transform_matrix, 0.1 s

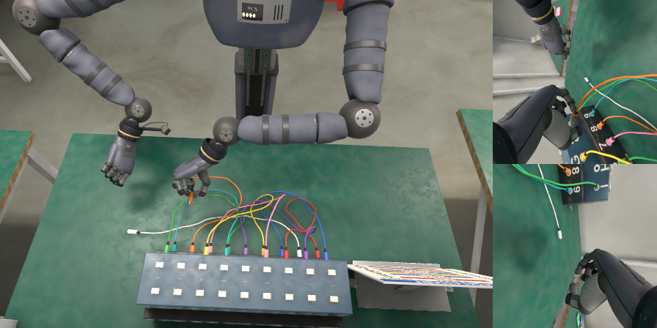R 367 -431 909, 17 -67 -72, 97 24 0, 10, tips 18 30 106, 18 64 107, 6 44 74, -10 40 66, -21 39 60. L 461 -178 967, 65 1 -76, 7 99 8, 1, tips 17 -36 106, 21 -59 107, 6 -45 63, -10 -43 55, -22 -42 51. Base. Camera 791 -37 1760, -49 1 -87, -2 100 2
right matrix: -0.173 0.971 0.166 0.367 0.704 0.239 -0.669 -0.431 -0.689 0.001 -0.724 0.909; gripper: 0.010; thumb: 0.018 0.030 0.106; index: 0.018 0.064 0.107; middle: 0.006 0.044 0.074; ring: -0.010 0.040 0.066; little: -0.021 0.039 0.060
left matrix: -0.754 0.069 0.653 0.461 0.104 0.994 0.015 -0.178 -0.648 0.079 -0.757 0.967; gripper: 0.001; thumb: 0.017 -0.036 0.106; index: 0.021 -0.059 0.107; middle: 0.006 -0.045 0.063; ring: -0.010 -0.043 0.055; little: -0.022 -0.042 0.051
base: 0.000 0.000 0.000

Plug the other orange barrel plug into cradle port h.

right matrix: -0.173 0.971 0.166 0.367 0.703 0.239 -0.669 -0.431 -0.689 0.001 -0.724 0.909
left matrix: -0.735 0.036 0.677 0.509 0.082 0.996 0.036 -0.181 -0.673 0.082 -0.735 0.965; gripper: 0.000; thumb: 0.020 -0.052 0.096; index: 0.022 -0.043 0.096; middle: 0.006 -0.045 0.062; little: -0.022 -0.042 0.050
